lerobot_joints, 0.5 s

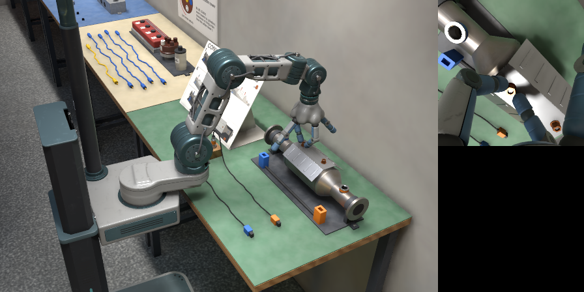R joints 9 -5 17 91 1 72 81, 619 -63 153, 0 0 -100, 6 -100 0, 16, tips 0 -18 156, 120 0 142, 0 16 155, -120 0 142. Torso joints 578. Base. Camera -210 -1246 1118, 33 75 -57, 92 -40 0
{"j1.pos": 9.5, "j2.pos": -4.7, "j3.pos": 17.4, "j4.pos": 90.7, "j5.pos": 0.8, "j6.pos": 71.8, "j7.pos": 81.0, "grip.pos": 10, "thumb_x.pos": 0.0, "thumb_y.pos": -18.5, "thumb_z.pos": 155.6, "index_x.pos": 119.8, "index_y.pos": 0.0, "index_z.pos": 141.9, "middle_x.pos": 0.0, "middle_y.pos": 16.3, "middle_z.pos": 154.7, "ring_x.pos": -119.5, "ring_y.pos": 0.0, "ring_z.pos": 142.1, "t1.pos": 577.8, "forward.pos": 0.0, "left.pos": 0.0, "turn_left.pos": 0.0}

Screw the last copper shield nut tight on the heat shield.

{"j1.pos": 15.4, "j2.pos": -17.6, "j3.pos": 20.1, "j4.pos": 87.2, "j5.pos": 12.9, "j6.pos": 74.0, "j7.pos": 15.8, "grip.pos": 11, "thumb_x.pos": 0.0, "thumb_y.pos": -18.1, "thumb_z.pos": 155.1, "index_x.pos": 119.9, "index_y.pos": 0.0, "index_z.pos": 141.8, "middle_x.pos": 0.0, "middle_y.pos": 15.1, "middle_z.pos": 154.4, "ring_x.pos": -119.8, "ring_y.pos": 0.0, "ring_z.pos": 141.4, "t1.pos": 577.8, "forward.pos": 0.0, "left.pos": 0.0, "turn_left.pos": 0.0}
